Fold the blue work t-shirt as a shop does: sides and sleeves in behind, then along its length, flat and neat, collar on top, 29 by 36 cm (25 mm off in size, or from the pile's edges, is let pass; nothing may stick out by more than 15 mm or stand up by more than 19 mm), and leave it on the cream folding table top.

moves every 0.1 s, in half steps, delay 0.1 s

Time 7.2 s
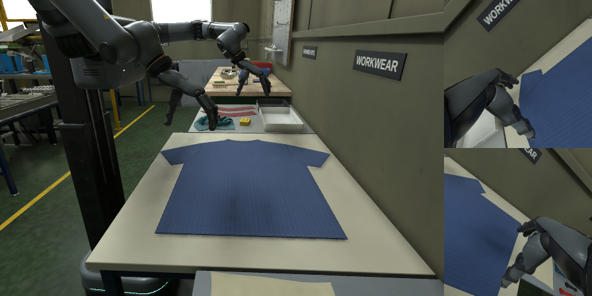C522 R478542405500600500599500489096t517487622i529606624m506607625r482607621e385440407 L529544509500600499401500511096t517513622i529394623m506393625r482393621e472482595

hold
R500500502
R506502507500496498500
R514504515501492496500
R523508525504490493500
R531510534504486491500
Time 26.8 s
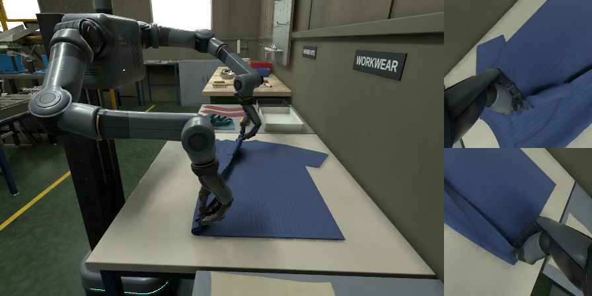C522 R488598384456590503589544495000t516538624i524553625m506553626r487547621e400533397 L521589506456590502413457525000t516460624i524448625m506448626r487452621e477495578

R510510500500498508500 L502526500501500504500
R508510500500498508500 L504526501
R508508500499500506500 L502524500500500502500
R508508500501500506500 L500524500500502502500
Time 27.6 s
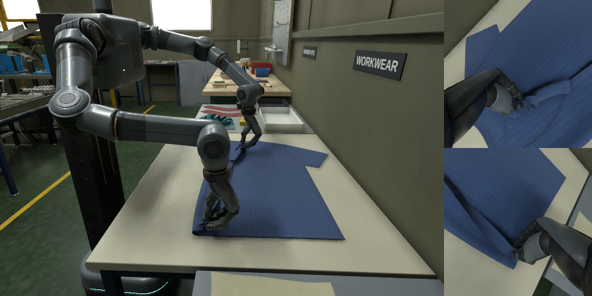C522 R491602384446584503584554496000t516538624i524553625m506553626r487547621e409534399 L522600506451587502416452525000t516460624i524448625m506448626r487452621e477504573

L500514500500500502500
R500502500500500502500
hold
R500498502
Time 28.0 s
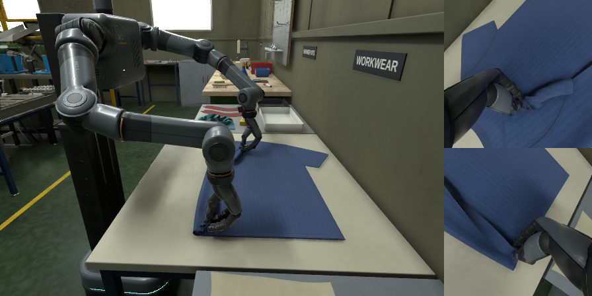C522 R491603383444583503583556496000t516538624i524553625m506553626r487547621e412534400 L522603506450587503416451525000t516460624i524448625m506448626r487452621e476506572

hold
hold
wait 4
R503500497 L504500501
R509500496 L508500500
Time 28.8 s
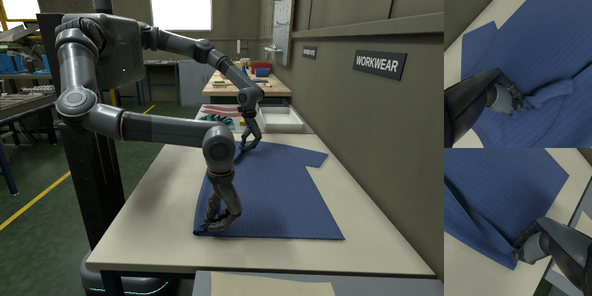C522 R492603384444583503583556496000t516538624i524553625m506553626r487547621e413534401 L522603506450587503416451525000t516460624i524448625m506448626r487452621e476506572

R514500499 L510500500
R514500499 L510502500
R512500497 L508502500
R510500498 L506500501
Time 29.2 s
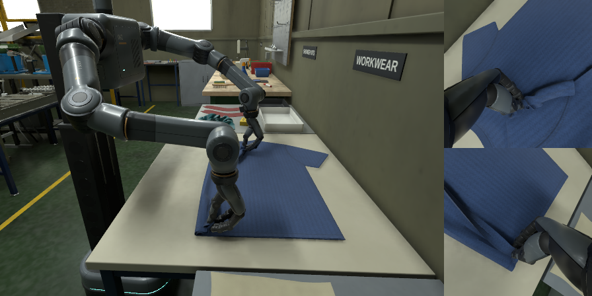C522 R494603383444583503583556496000t516538624i524553625m506553626r487547621e416533401 L524603506450587503416451525000t516460624i524448625m506448626r487452621e476507570

L504500499
L502500500
hold
R500500500
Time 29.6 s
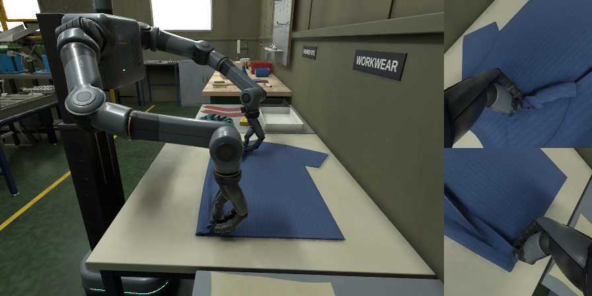C522 R495603383444583503583556496000t516538624i524553625m506553626r487547621e417533402 L525603506450587503416451525000t516460624i524448625m506448626r487452621e476508570

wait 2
R502500500499500494500t504529487i499485493m500491495r500502501 L502498500499500496500t504472487i499515493m500510494r500498500
R504498499500500490500t502512495i500498498m500502498r499511501 L502498500500500490500t502490495i500501498m500497498r499493500
R502496500499500488500t501491499i501512500m500513499r498521501 L502498501499500488500t501511499i501488500m500485499r498483500
R502496500499500488500t500483500i502517500m500518500r498521500 L502498501500500490500t500519500i502483500m500481499r498481500
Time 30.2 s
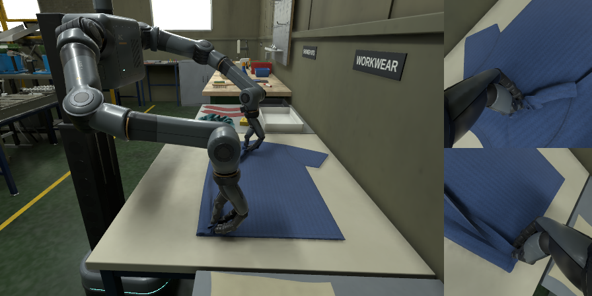C522 R496603382447585502585553496000t516538624i524555625m506554625r487550621e416534402 L525603505453588502415454525000t516460624i524447625m506447626r487450621e476507570

R502498500499500488500t500480500i502518500m500516500 L504496501500500490500t501522500i502482500m500483499r499487500e505480503
R504498499501500487500t500488500i501510500m500508500r499507499 L504496499499500488500t500512500i501489500m500492500r499491500
R504498499501500487500t500497500i500503500 L504498499499500488500i500496500r500495500
R502496500499500488500i500499500r500501500 L502498500499500488500
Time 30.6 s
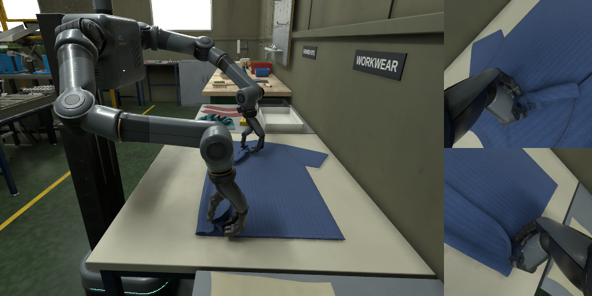C522 R497603382456590502589545496035t517521623i526573625m506573625r485571621e411535400 L526603506461592502411462525034t517479623i526428624m506428624r485431621e477503572

R502498501499500488500 L502498501500500490500t500499500i500501500
R502498501499500488500 L504498501500500490500
R504498501499500488500 L504498499499500488500
R504498499500502490500 L502498500500500490500
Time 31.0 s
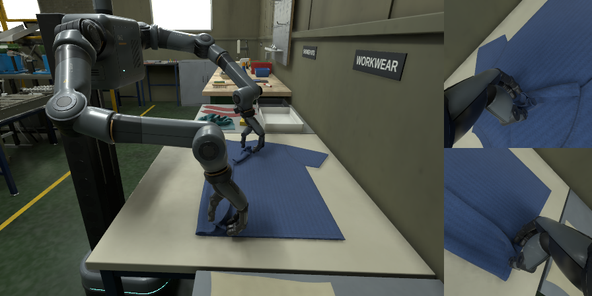C522 R498602382464593501593536496034t517521624i526572625m506573625r485572621e406536400 L527602506469595501408470526034t517479623i526428625m506428625r485428621e477500572

R502498500501500494500 L502498500501500494500
hold
hold
hold
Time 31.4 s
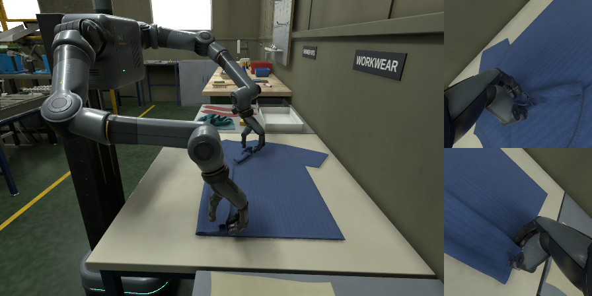C522 R499602382469595501595531496034t517521624i526572625m506573625r485572621e404536400 L528602505474597501407475525034t517478623i526428625m506428625r485428621e478498572

hold
hold
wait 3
R502504500499502488500 L504502499500500490500
R501506498498502476500 L508504498499500480500
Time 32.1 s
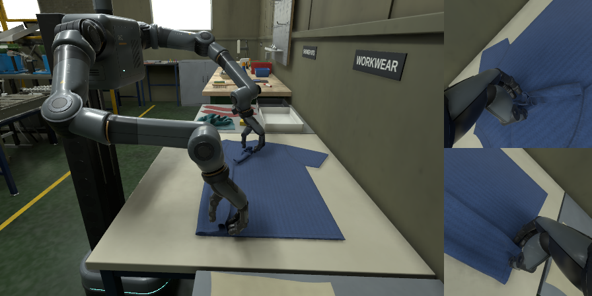C522 R499602382470595501595530495034t517521624i526572625m506573625r485572621e404536400 L528602505475597501406476525034t517478623i526428625m506428625r485428621e478498572

R499506496499500471500 L508504498499500478500
R502504493499500471500 L506504499499500478500
R503506495500500473500 L508504498498500476500
R505506497498500476500 L512504499499500478500
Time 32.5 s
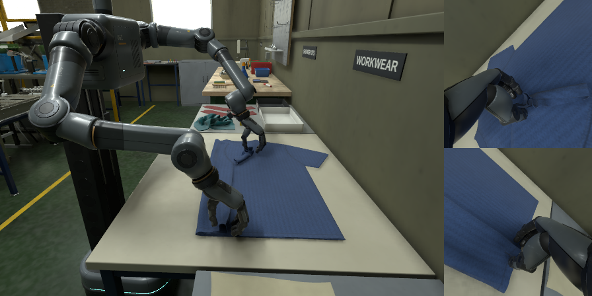C522 R500604381490600501599510495034t517521624i526572625m506573625r485572621e396539400 L530604505492600500404492526034t517478623i526428625m506428625r485428621e478494569

R510504498498500484500 L518502498501500487500
R515500501 L522502499501500496500
R518498500 L525502500
R518500498 L525500500
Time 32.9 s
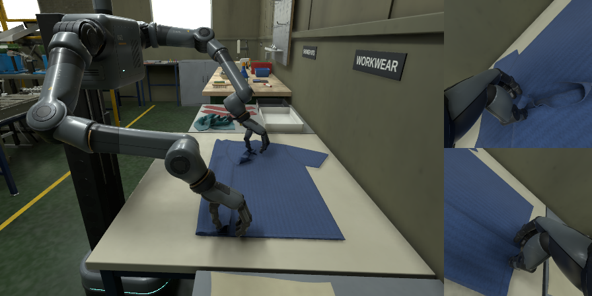C522 R503604381500600500600500495034t517521624i526572625m506573625r485572621e393541402 L535604505500600500403500526034t517478623i526428625m506428625r485428621e479494566

R516502498 L525498500
R516500500 L525498502
R516500500 L527500502
R516500498 L527500500
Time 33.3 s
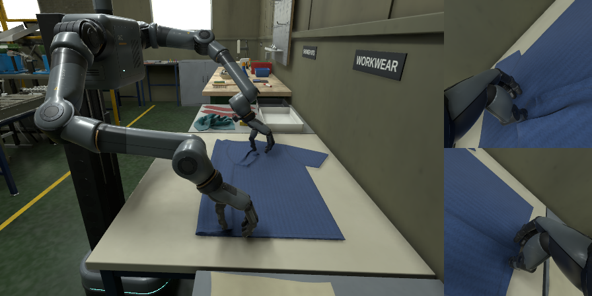C522 R507604380500600500600500495034t517521624i526572625m506573625r485572621e397541402 L540604505500600500403500526034t517478623i526428625m506428625r485428621e478496565

R516500498 L525500500
R518498500 L525500500
R516500498 L525500500
R516500498 L525500500
